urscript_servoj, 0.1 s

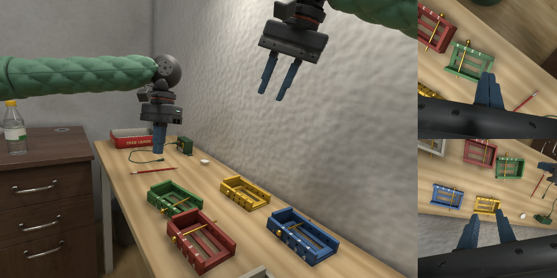R joints 107 58 -77 104 -72 99 -114, 725 -309 334, 13 21 -97, 24 94 24, 29. L joints 96 22 -84 88 107 -101 48, 773 -44 149, -22 -3 -97, 36 93 -11, 0. Torso joints 459. Camera 257 -266 350, 95 16 -28, 19 -98 10
servoj([1.8752, 1.0057, -1.3480, 1.8175, -1.2523, 1.7311, -1.9818]) # right
rq_move(188) # right
servoj([1.6691, 0.3756, -1.4604, 1.5395, 1.8738, -1.7651, 0.8325]) # left
rq_move(255) # left
set_torso([0.459])

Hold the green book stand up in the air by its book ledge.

servoj([1.6787, 0.3848, -1.4721, 1.5886, 1.7898, -1.7328, 0.7922]) # left
rq_move(188) # left
